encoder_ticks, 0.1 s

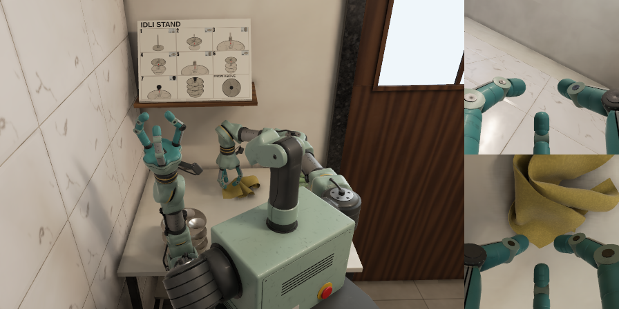R joints 89 28 -94 56 -120 103 8, 640 -258 64, 0 0 -100, -98 20 0, 32, tips 0 -24 147, 20 12 146, -20 12 147. L joints 45 -15 -10 139 -5 13 68, 262 162 610, -26 14 96, 4 -99 15, 40, tips 0 28 146, 24 -14 147, -24 -14 146. Torso joints 309. Base. Camera -438 430 959, 72 -47 -51, -56 -83 -2
3061,2366,975,2688,677,3221,2134,32,0,-24,147,20,12,146,-20,12,147,2563,1877,1936,3625,1991,2196,2822,40,0,28,146,24,-14,147,-24,-14,146,309,0,0,2048

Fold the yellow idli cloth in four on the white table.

3056,2366,976,2687,677,3217,2138,32,0,-24,147,20,12,147,-21,12,147,2563,1877,1936,3625,1991,2196,2822,40,0,28,147,24,-14,146,-24,-14,147,309,0,0,2048
